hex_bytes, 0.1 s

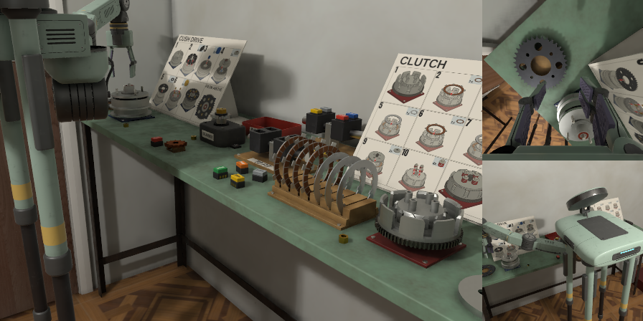R -430 221 1692, 1 100 -1, 100 -1 2, 60. Base. Camera 356, 0 31 95, 100 -1 0

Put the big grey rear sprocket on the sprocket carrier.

83B7E88DB8007F67E380A800800800
